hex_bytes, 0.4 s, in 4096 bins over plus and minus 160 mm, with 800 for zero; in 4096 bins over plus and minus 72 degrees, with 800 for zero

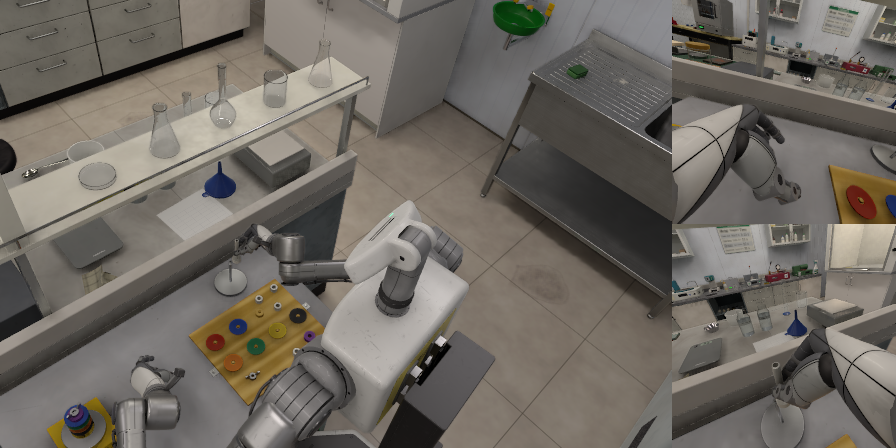R -125 1351 1082, -66 75 -6, -9 0 100, 0, tips 16 38 135, 17 61 136, 7 48 73, -11 45 64. L -282 1424 720, 26 70 66, 93 0 -36, 45, tips 12 -9 134, 16 -93 136, 7 -47 81, -11 -43 72. Camera 1523, 10 74 67, 99 -13 0

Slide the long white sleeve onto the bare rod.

84A8018DF800800800FFF8008008008008008008008008008008008007FE7FB802800800800925800800800800800800800800800800800800
